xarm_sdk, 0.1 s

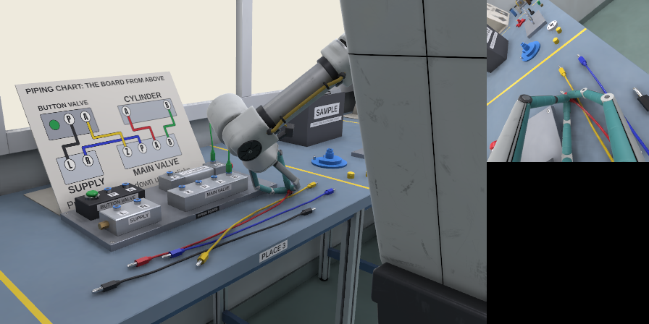R 610 -487 816, 10 -71 -69, -46 58 -67, 0, tips 0 -2 194, 9 -1 196, -8 2 197. Base. Camera -70 268 1187, 71 -64 -29, -67 -75 1
arm.set_servo_cartesian([609.7, -487.5, 815.6, -136.1, -15.7, -156.0])
arm.set_gripper_position(1)
arm.move_thumb(0.0, -2.0, 194.2)
arm.move_index(8.6, -0.6, 196.4)
arm.move_middle(-8.5, 2.4, 197.3)
base.move(0.0, 0.0, 0.0)

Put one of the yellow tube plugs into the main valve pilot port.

arm.set_servo_cartesian([609.1, -487.7, 819.2, -136.2, -15.7, -155.9])
arm.set_gripper_position(64)
arm.move_thumb(0.0, 6.3, 191.2)
arm.move_index(-14.2, -8.2, 186.1)
arm.move_middle(14.0, -8.0, 186.3)
base.move(0.0, -0.1, 0.0)
